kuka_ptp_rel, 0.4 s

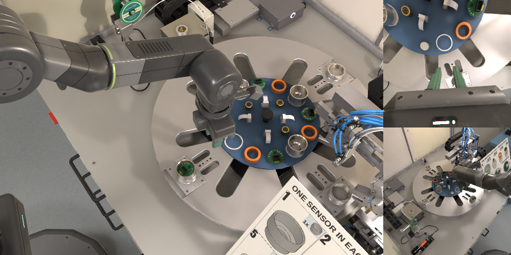R joints -10 49 64 0 67 9, 667 37 76, -1 0 -100, 1 -100 0, 27. Torso joints 493. Base. Camera 479 -371 877, 16 48 -86, 93 -36 -3

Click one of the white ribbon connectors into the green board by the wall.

PTP_REL {A1 -1.49, A2 10.38, A3 -20.56, A4 -0.02, A5 10.13, A6 15.07}
